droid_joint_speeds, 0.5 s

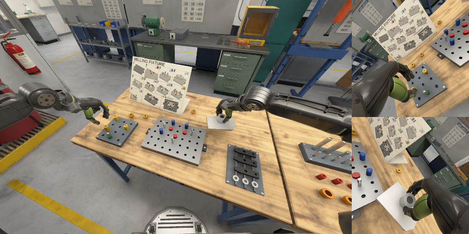R joints 89 61 -95 110 61 -56 47, 522 -243 127, 1 0 -100, 98 20 1, 33, tips 15 23 124, 24 72 125, 6 71 125, -10 42 57, -22 42 51. L joints 93 76 -93 107 86 -53 7, 488 334 162, -1 0 -100, -91 42 1, 27, tips 15 -26 124, 24 -68 125, 6 -68 125, -10 -41 66, -22 -39 60. Torso joints 460. Base. Head -1 46. Camera 104 -2 570, 69 -1 -72, -2 -100 0

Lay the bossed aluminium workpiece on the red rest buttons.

[0.06, -0.66, 0.09, 0.06, -0.21, -0.63, 0.88, 0.81, 0.000, 0.000, 0.000, 0.000, 0.000, 0.000, 0.000, 0.000, 0.000, 0.000, 0.000, 0.000, 0.000, 0.000, 0.000, 0.00, 0.00, 0.00, 0.00, -0.01, 0.01, 0.00, 0.71, 0.000, 0.000, 0.000, 0.000, 0.000, 0.000, 0.000, 0.000, 0.000, 0.000, 0.000, 0.000, 0.000, 0.000, 0.000, 0.003, 0.000, 0.000, 0.000, 0.00, 0.00]
